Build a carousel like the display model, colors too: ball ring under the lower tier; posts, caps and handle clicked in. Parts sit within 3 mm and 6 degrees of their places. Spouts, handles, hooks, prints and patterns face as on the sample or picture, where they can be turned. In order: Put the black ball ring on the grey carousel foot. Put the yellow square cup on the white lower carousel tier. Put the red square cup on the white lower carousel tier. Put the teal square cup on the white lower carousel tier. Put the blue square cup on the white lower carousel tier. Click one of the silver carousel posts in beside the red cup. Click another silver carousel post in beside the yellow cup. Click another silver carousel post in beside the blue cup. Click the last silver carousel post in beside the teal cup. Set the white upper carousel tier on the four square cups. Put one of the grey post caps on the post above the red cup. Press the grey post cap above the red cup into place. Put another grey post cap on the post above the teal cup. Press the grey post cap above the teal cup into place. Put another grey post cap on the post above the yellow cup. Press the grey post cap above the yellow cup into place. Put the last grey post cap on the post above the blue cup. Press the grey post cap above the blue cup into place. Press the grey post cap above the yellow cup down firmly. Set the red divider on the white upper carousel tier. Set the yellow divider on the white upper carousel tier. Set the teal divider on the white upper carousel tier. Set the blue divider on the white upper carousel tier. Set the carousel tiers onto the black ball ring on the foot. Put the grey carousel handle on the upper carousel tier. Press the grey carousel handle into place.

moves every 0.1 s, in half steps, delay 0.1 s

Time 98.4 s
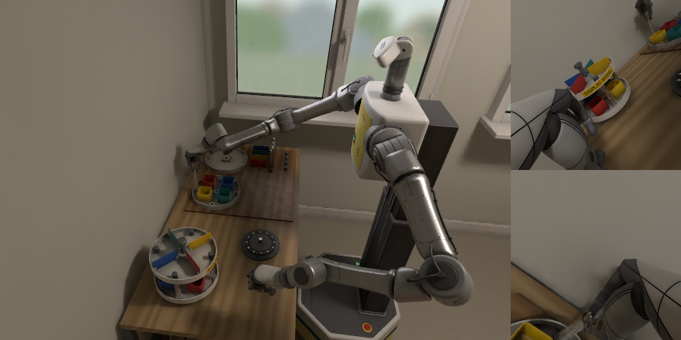C536 R432748581495600499401495511001t516537634i517559636m507549569r489547561e542695612 L510747418480598508590521463012t516469622i518428624m507453580r489457571e619671374

R502502502t504508498
Rt504507498
Rt504507498
Rt504508498
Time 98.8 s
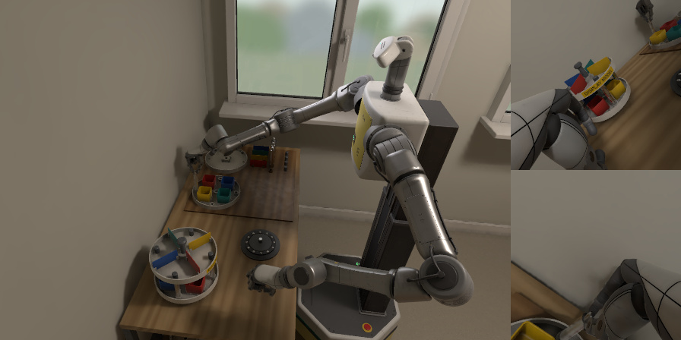C536 R432748580495600499401495511001t516537634i517559636m507549569r489547561e542695612 L511747418480598508590521463012t516469622i518428624m507453580r489457571e619671374

R502502502t504512497i502487496r500499500
R502512502t504516495i503483494
R504520502t504516495i503483493m500500499
R506532503t505519493i504479491r500500499
R504538504t505523491i505477489
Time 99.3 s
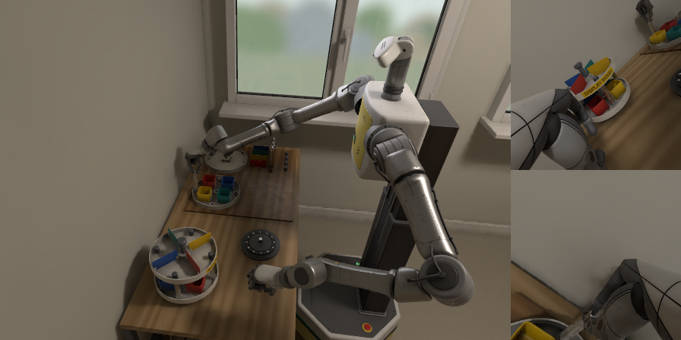C536 R432750581494600499401494511000t516538634i518557636m507549568r489546561e543696611 L511746418480598508590521463012t516469622i518428624m507453580r489457571e619671374

R504542504t502526490i505473487
R504546502t503529487i506470484
Rt504532486i507468482
Rt504533484i507466480
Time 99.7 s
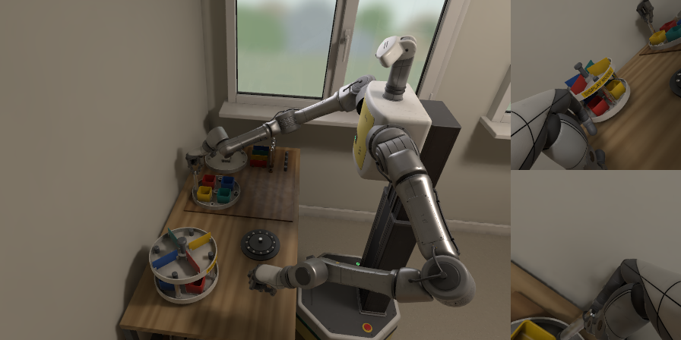C536 R432750581493600499401493511000t517538633i518557635m507549568r489546560e542696610 L511746418480598508590521463012t516469622i518428624m507453580r489457571e618671374

Rt504533484
Rt504533485
R506550501t504533485
R506556501t504533485i507467481
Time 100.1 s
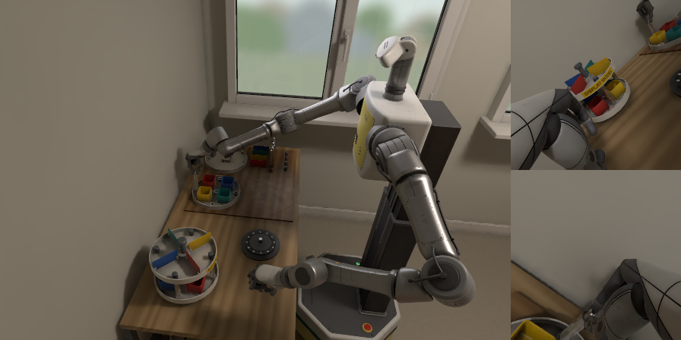C536 R432750581493600499401493511000t517538633i518556635m507549568r489546560e542696610 L511746418480598508590521463012t516469622i518428624m507453580r489457571e618671374

R506560501t504534485
Rt504533485
Rt504533485
Rt504533485
Rt504533485
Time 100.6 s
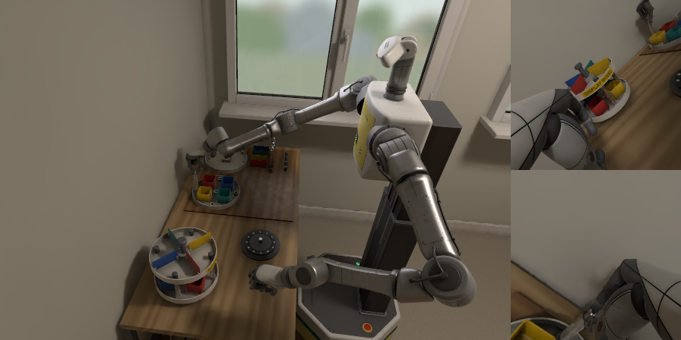C536 R432750581493600499401493511000t517538633i518556635m507549568r489546560e542696610 L512746418480598508590521463012t516469622i518428624m507453580r489457571e618671374

R506544501t502518494i504482492
R506514501t500499500i500499500
R504500502i500501500
R504498502t500499500
Ri500501500
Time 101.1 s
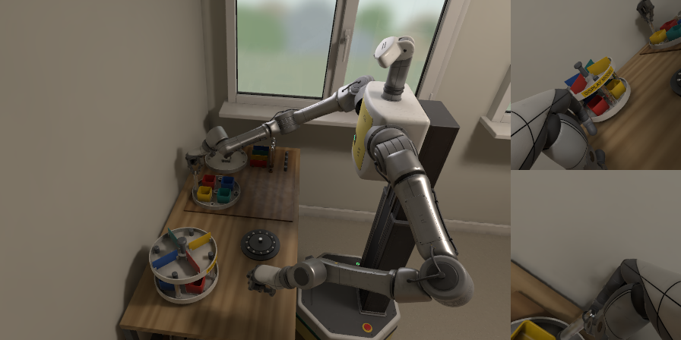C536 R432750581495600499401495511002t516535633i518558635m507549568r489546560e543696612 L510747418481598508591521463012t516469622i518428624m507453580r489457571e619671374

R508496499500500500500t500500499i500501500
R506490499t499496500i499505500m500500501r500500501
R504478500t499492501i499512499m500501504r500498505
R504458502t499491501i499515498m500499507r500497507
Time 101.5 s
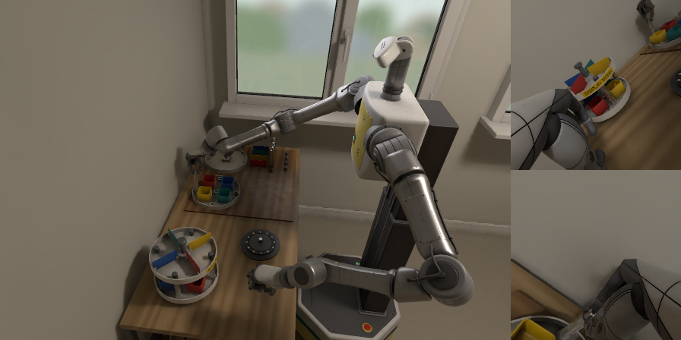C536 R432749581495600499401495511006t516534633i517562636m507549569r489546561e543696612 L511746418481598508590521463012t516469622i518428624m507453580r489457571e619671374

R504434504i499511500m500499504r500498507e490474519
R526438517t500498500i500504500m500498507r500500506e505482542
R563468539500500498500t500501500i500499501m500498504r500500504
R591494558m500499504
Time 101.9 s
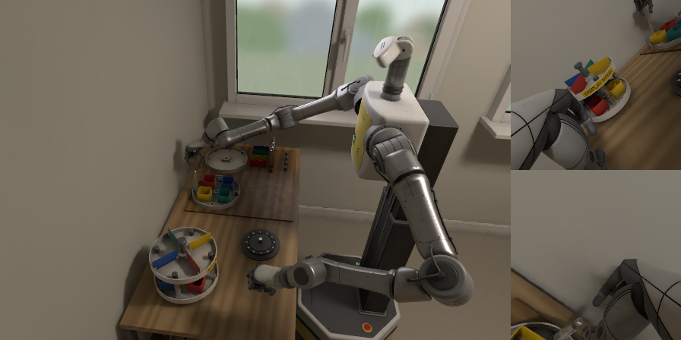C536 R434738582495600500401495511018t515527634i516575635m507547575r489543569e543693618 L510747418481598508590521463012t516469622i518428624m507453580r489457571e619671374

R598502563m500500502
R598504561500500496500
R597504559m499501502
R597504559e577506574
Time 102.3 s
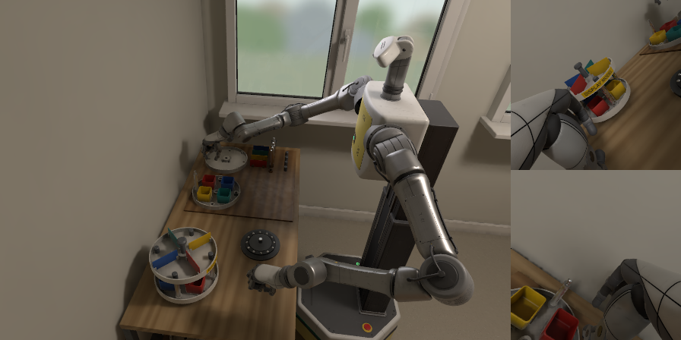C536 R456737595496600500401496511016t515528634i517574635m507546579r489543571e562700639 L511746418480598508590521463012t516469622i518428624m507453580r489457571e619671374

R598504561
R598504563500500496500
R600502563
R600502561500500496500
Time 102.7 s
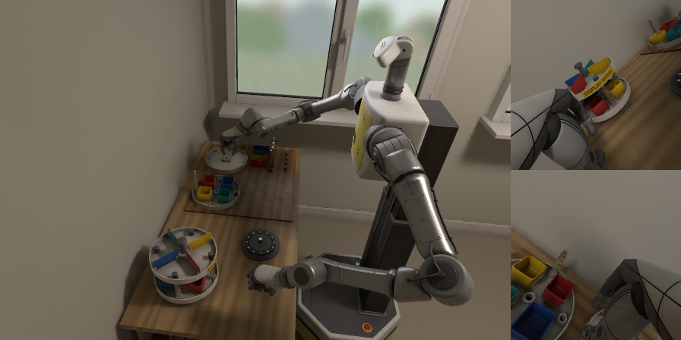C536 R477738608497600500401497511016t515528634i517574635m506547580r489543571e581699654 L511746418480598508590521463012t516469622i518428624m507453580r489457571e619671374

R598504561
R596504561
R597504559500500496500e595462553
R597502559
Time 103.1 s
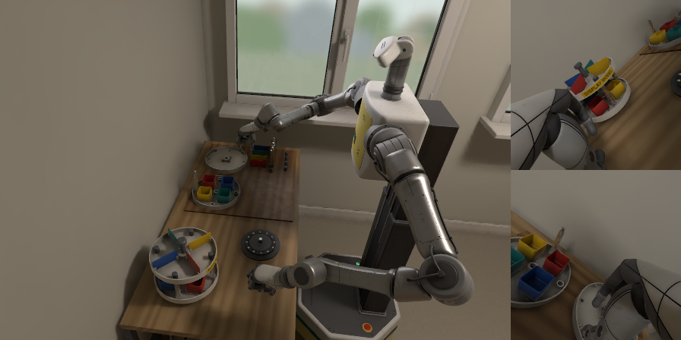C536 R497738620497600500401498511016t515528634i517574635m506547580r489543571e602694666 L511746418480598508590521463012t516469622i518428624m507453580r489457571e619671374

R598502561
R598502561502500498500
R597502559
R580510549500500496500
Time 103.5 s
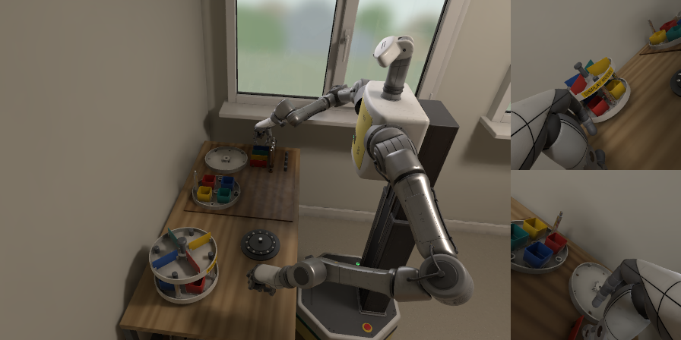C536 R518738633499600500401499511016t515528634i517574635m506547580r489543571e625682674 L511746418480598508590521463012t516469622i518428624m507453580r489457571e619671374

R554524534
R528528519
R511524507
R504516502
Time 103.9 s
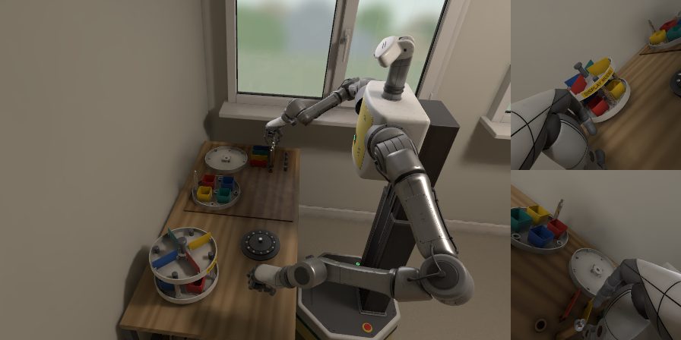C536 R528743639500600500401500511016t515528634i517574635m506547580r489543571e633680674 L511746418480598508590521463012t516469622i518428624m507453580r489457571e619671374

hold
R502500500
hold
hold
hold
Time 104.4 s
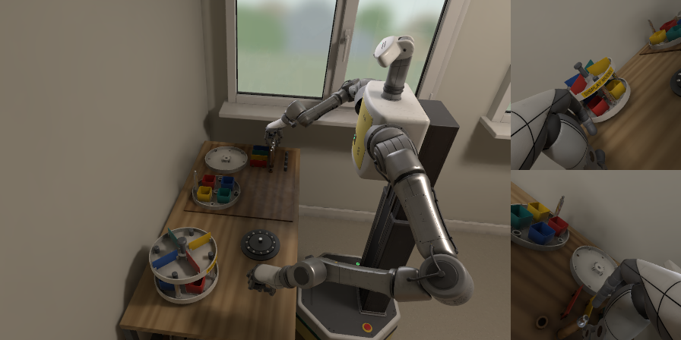C536 R528745639500600500401500511016t515528634i517574635m506547580r489543571e633681674 L511746418480598508590521463012t516469622i518428624m507453580r489457571e619671374

hold
R500500498
hold
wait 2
R504510500t500502500i499497500
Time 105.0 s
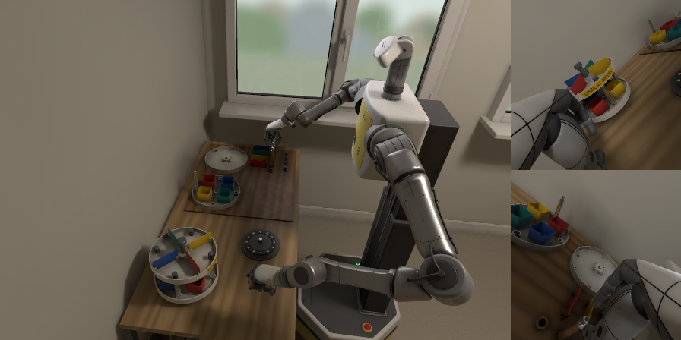C536 R528745639500600500401500511016t515528634i517574635m506547580r489543571e632681674 L511746418480598508590521463012t516469622i518428624m507453580r489457571e619671374

R504522500500498502500t501504500i500495500
R504524500i500495500
R502518500t500503501i500494500
R502510500t500503501i500495500
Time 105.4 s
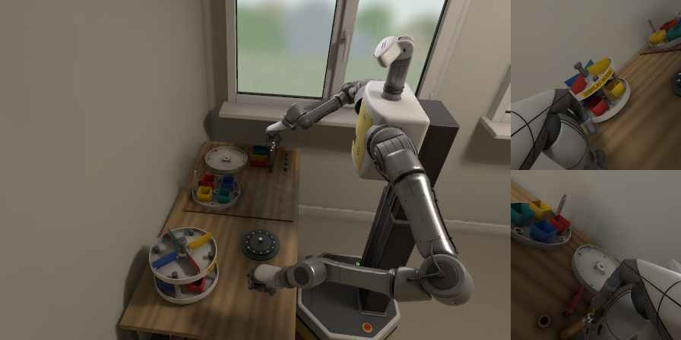C536 R528749639500600500401500510010t515532634i517569636m506547580r489543571e633684672 L511746418480598508590521463012t516469622i518428624m507453580r489457571e619671374

R500504500t500503500i500494500
Rt501506500i501494500
Rt501506500i501494500
Ri501494500
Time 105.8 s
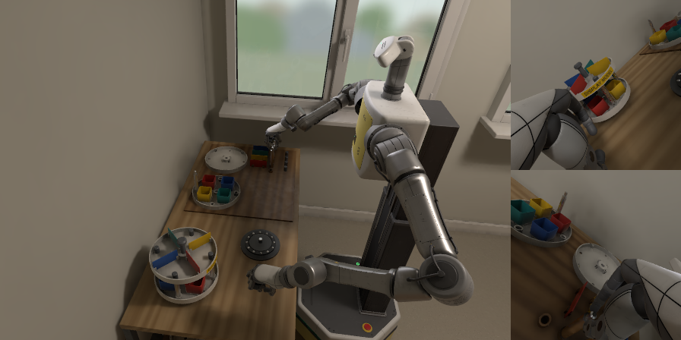C536 R528750639500600500401500510002t516536635i517562636m506547580r489543571e633685672 L511747418480598508590521463012t516469622i518428624m507453580r489457571e619671374

Rt500503499i500496499
Rt501509497i502490496m501500498r500500499
Rt502516494i503485493m501500496r500500497
R502494500t502518493i503483493
